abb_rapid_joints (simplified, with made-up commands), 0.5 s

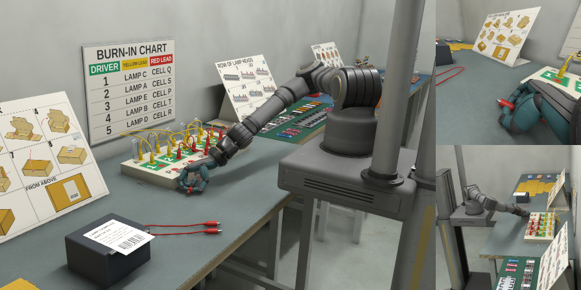R joints 52 90 59 121 29 -15 -79, 408 224 3, -20 59 -78, 92 38 4, 0, tips 15 32 89, 15 52 90, 5 37 61. Torso joints 581. Base. Camera -213 1069 499, 51 -80 -32, -84 -54 2
MoveAbsJ [52.1,89.8,58.6,121.3,29.4,-14.9,-79.2], v10, fine, tool0;
g_MoveTo 0.0;
Set_thumb [15.4,31.9,89.5];
Set_index [15.0,51.8,90.3];
Set_middle [5.2,36.6,60.7];
Set_torso [581.0];
Set_base [0.0,0.0,0.0];

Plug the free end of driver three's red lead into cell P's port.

MoveAbsJ [52.7,83.0,62.1,125.2,35.4,-14.8,-78.6], v80, fine, tool0;
g_MoveTo 0.4;
Set_thumb [17.2,48.5,78.9];
Set_index [18.0,36.0,80.9];
Set_middle [5.2,36.7,55.0];
Set_torso [581.9];
Set_base [0.2,0.0,0.0];
